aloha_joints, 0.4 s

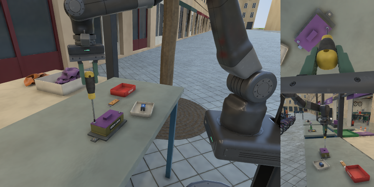R joints -19 40 61 -1 79 76, 635 128 227, 1 -1 -100, 84 55 0, 31. Torso joints 478. Base. Camera 364 643 404, 16 -91 -38, -99 -17 0
[-0.333, 0.702, 1.064, -0.010, 1.372, 1.325, 0.28, 0.478, 0.000, 0.000, 0.000]

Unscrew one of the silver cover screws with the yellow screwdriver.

[-0.332, 0.705, 1.062, -0.006, 1.368, 0.418, 0.00, 0.478, 0.000, 0.000, 0.000]
